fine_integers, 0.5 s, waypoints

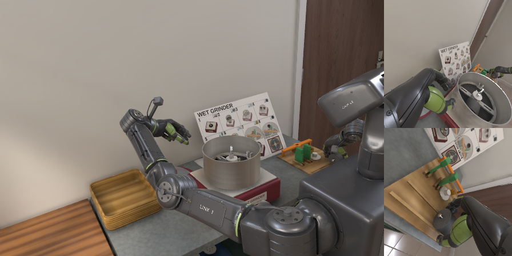R 444 -497 42, -1 -38 -92, 100 -1 -1, 68, tips 15 5 124, 24 88 125, 7 88 125, -10 40 66, -21 39 59. L 617 136 264, -40 -62 -67, -84 54 1, 26, tips 15 -26 124, 24 -67 125, 6 -68 125, -10 -40 66, -21 -39 59. Base. Camera -290 590 748, 81 -43 -40, -50 -86 -8
44447,-49746,4153,20153,20043,-4141,6785,1527,530,12398,2353,8800,12516,685,8830,12542,-1002,4035,6579,-2125,3905,5939,61727,13601,26368,11423,-20680,4940,2647,1464,-2606,12390,2398,-6745,12546,629,-6760,12505,-976,-4020,6586,-2118,-3888,5950,0,0,0

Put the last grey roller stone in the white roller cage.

44456,-49764,4103,20146,20052,-4139,5485,1527,1230,12398,2353,8200,12516,664,8216,12544,-1007,4045,6580,-2094,3896,5941,61719,13602,26379,11420,-20677,4947,2649,1463,-2601,12392,2402,-6775,12552,626,-6753,12508,-981,-4012,6589,-2099,-3948,5878,0,-3,2
